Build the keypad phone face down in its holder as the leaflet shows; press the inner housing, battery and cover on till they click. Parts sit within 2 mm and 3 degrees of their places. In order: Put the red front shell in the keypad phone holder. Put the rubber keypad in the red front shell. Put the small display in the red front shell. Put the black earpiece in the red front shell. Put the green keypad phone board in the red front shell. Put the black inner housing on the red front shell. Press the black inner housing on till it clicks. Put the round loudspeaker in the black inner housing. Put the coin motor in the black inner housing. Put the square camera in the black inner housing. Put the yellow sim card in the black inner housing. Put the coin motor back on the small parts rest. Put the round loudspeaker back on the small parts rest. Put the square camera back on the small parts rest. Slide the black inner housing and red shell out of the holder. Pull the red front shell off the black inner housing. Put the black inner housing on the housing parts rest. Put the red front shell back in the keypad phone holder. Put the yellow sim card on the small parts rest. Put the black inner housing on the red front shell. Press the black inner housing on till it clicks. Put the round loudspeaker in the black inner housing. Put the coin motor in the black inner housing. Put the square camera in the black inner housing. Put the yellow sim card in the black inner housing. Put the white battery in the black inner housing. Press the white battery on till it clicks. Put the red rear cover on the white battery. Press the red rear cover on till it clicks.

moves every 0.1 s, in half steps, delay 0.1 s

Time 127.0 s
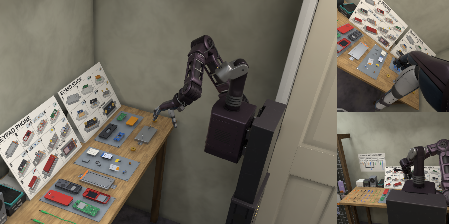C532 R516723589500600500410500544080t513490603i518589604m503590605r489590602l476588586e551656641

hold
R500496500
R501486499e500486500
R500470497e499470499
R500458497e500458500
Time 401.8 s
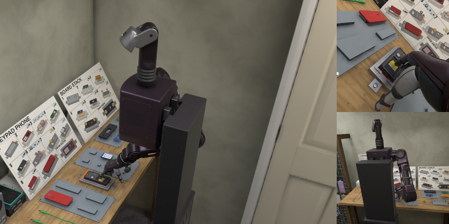C532 R461799576500600500401500517061t512489603i513589604m505536562r492533555l482533550e547736584

hold
hold
hold
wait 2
R499502504501490499500
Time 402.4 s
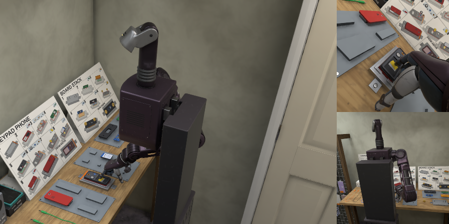C532 R461799576500600500401500517061t512489603i513589604m505536562r492533555l482533550e547736584

R500502508501480499500
R500500508500476500500
R500500508500476500500
R497500508500476500500i500499500
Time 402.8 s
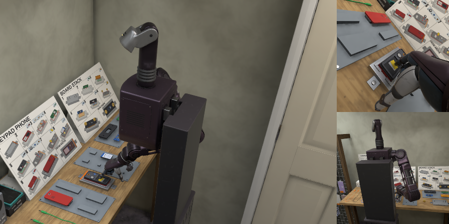C532 R461799578500600500400500505061t512489603i513590604m505536562r492533555l482533550e547735593

R499500507499478499500
R497500506
R499502501500496500500
hold
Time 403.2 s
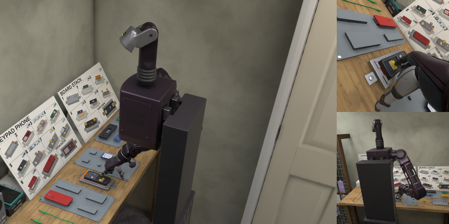C532 R461799580500600500400500491060t512489603i513589604m505536562r492533555l482533550e544734603

hold
hold
Ri501500500
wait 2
R497500497i500499500
Ri500497501
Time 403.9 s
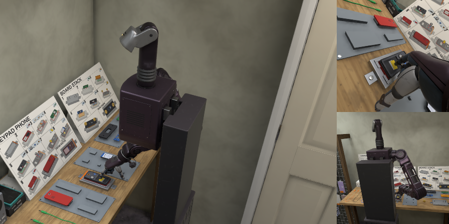C532 R461799580500600500400500490061t512489603i513589603m505536562r492533555l482533550e545734603

R499500499500498500500i500496501
R500500500500494500500i500495502
R499500501500494500500i500495502
R499500501500494500500i500495501
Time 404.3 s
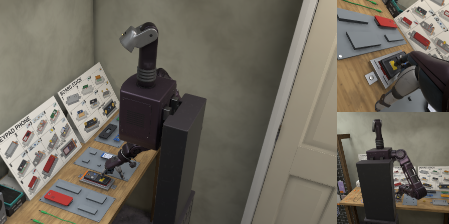C532 R462799580500600500401500488059t512489603i513586605m505536562r492533555l482533550e544734605

R500502500499492499500i500495501
R500502500499492499500i500498500
R501502501501494499500
R501502501501494499500
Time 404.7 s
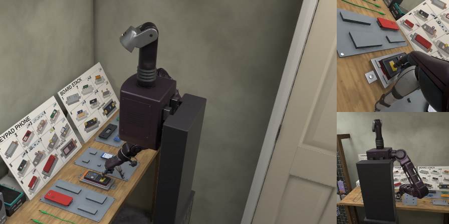C532 R462799580499600500401499483058t512489603i513583605m505536562r492533555l482533550e543733608

Ri501497501
Ri501496501
R499502499500498500500i501495501
hold
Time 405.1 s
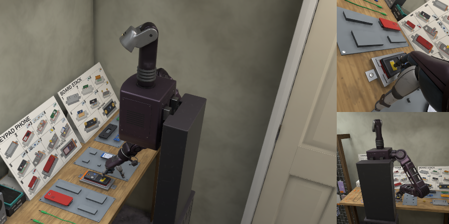C532 R462799580500600500402500481058t512489603i513584605m505536562r492533555l482533550e543733610

Ri501495501
Ri501494502
Ri501494502
Ri501493502
hold
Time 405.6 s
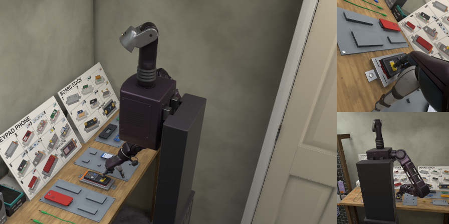C532 R462799580499600500402499480057t513489603i513582606m505536562r492533555l482533550e543733610

R501502499i501494501
R501500499i501495501
R499498499
R499496499i500497500
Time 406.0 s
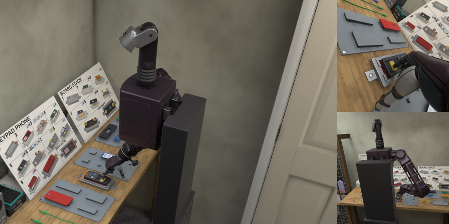C532 R462798580499600500402499480056t513489603i514580606m505536562r492533555l482533550e543733610

R499492499i500499500
R499486499i499503499
R499484499i499509498
Ri499510498
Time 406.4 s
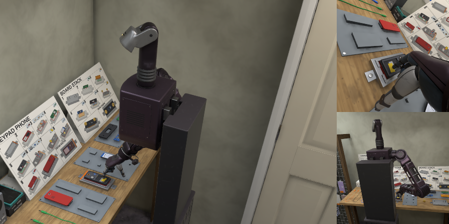C532 R462797580500600500402500480055t513490603i513579606m505536562r492533555l482533550e543732610

hold
Ri500503499
hold
hold
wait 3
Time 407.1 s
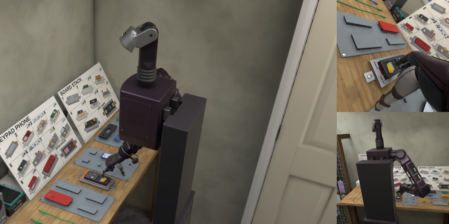C532 R462795580500600500402500480060t513490603i513589604m505536562r492533555l482533550e544732611

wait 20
R496496504499488504500
R493494507497474511500
R493498510496468513500
R493502513494468511500
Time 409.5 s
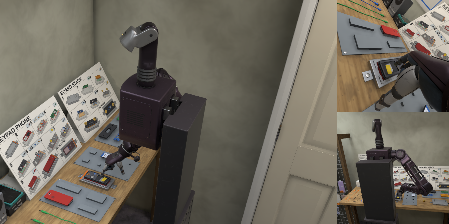C532 R461795582493600498407493465060t513490603i513589604m505536562r492533555l482533550e540729620

R491504511493468513500
R491504511493470513500
R494506511491470511500
R494506511491468511500
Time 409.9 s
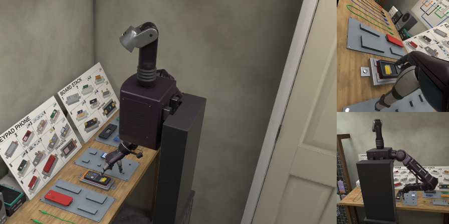C532 R460796584485598490418483445060t513490603i513589604m505536562r492533555l482533550e531723634

R493506513491468511500
R490508513490470510500
R491508514489470508500
R493508516490468507500
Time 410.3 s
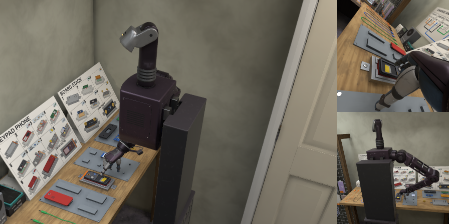C532 R458797587481596480435472430060t513490603i513589604m505536562r492533555l482533550e514715646

R493508516490468507500
R494506511490470507500
R497504506493480504500
hold
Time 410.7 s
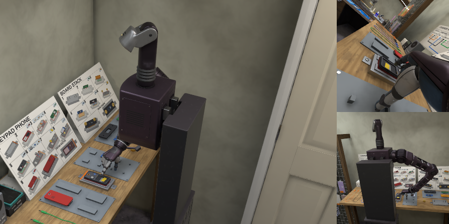C532 R457798590481593470451464420060t513490603i513589604m505536562r492533555l482533550e499711649

hold
hold
hold
hold
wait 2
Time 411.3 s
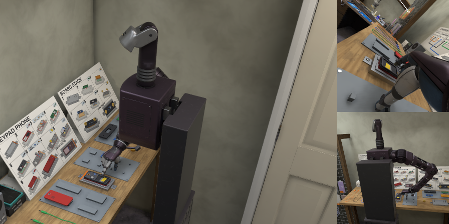C532 R457798589481593469451464420060t513490603i513589604m505536562r492533555l482533550e498711649

hold
Rt503502501i500501500m500500501
R500500497t526518502i502509496m499501512r500500502
Rt547543492i505517491m498520536r499506526l500500511
Rt545565475i508528479m498563538r495539545l494514532
Rt515574462i508525480m499588509r495577529l485548533
